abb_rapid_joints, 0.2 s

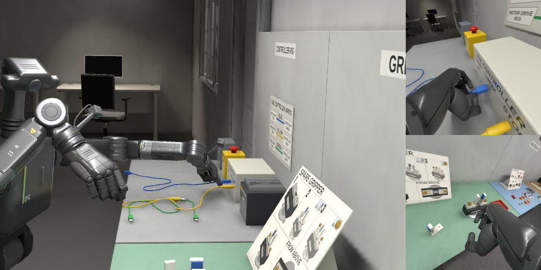R joints 90 71 -41 117 72 -104 73, 448 -357 1124, 20 23 -95, 84 -54 5, 14, tips 17 26 106, 17 68 108, 6 43 75, -10 40 66, -21 39 60. L joints 71 69 -62 70 33 -76 120, 549 686 898, 49 17 -85, 26 -96 -4, 13, tips 17 -28 106, 17 -66 108, 6 -44 74, -10 -41 65, -22 -40 58. Torso joints 224. Base. Camera 835 -1508 1484, -16 97 -17, 99 17 2
T_ROB_R: MoveAbsJ [90.0,71.5,-40.5,117.3,72.1,-103.6,72.6], vmax, fine, tool0;
T_ROB_R: g_MoveTo 14.3;
T_ROB_R: Set_thumb [17.4,26.1,105.9];
T_ROB_R: Set_index [17.3,67.7,107.6];
T_ROB_R: Set_middle [6.4,43.3,74.6];
T_ROB_R: Set_ring [-9.6,39.9,66.1];
T_ROB_R: Set_little [-21.2,39.4,59.6];
T_ROB_L: MoveAbsJ [70.6,69.2,-62.2,70.3,33.1,-75.8,120.1], vmax, fine, tool0;
T_ROB_L: g_MoveTo 12.6;
T_ROB_L: Set_thumb [17.4,-27.5,106.2];
T_ROB_L: Set_index [17.4,-66.5,107.7];
T_ROB_L: Set_middle [6.4,-43.8,73.8];
T_ROB_L: Set_ring [-9.8,-40.8,64.6];
T_ROB_L: Set_little [-21.6,-39.6,58.2];
Set_torso [224.0];
Set_base [0.0,0.0,0.0];

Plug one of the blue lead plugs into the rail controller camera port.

T_ROB_R: g_MoveTo 14.7;
T_ROB_R: Set_thumb [17.3,26.0,105.9];
T_ROB_R: Set_index [17.2,68.0,107.4];
T_ROB_R: Set_middle [6.5,43.3,74.7];
T_ROB_R: Set_ring [-9.7,39.9,66.0];
T_ROB_R: Set_little [-20.8,39.5,59.1];
T_ROB_L: MoveAbsJ [70.7,69.2,-62.2,70.2,33.1,-75.9,120.0], vmax, fine, tool0;
T_ROB_L: g_MoveTo 7.9;
T_ROB_L: Set_thumb [17.4,-32.6,106.2];
T_ROB_L: Set_index [17.4,-61.5,107.7];
T_ROB_L: Set_middle [6.4,-43.9,74.2];
T_ROB_L: Set_ring [-9.8,-39.8,65.9];
T_ROB_L: Set_little [-21.6,-39.7,59.1];
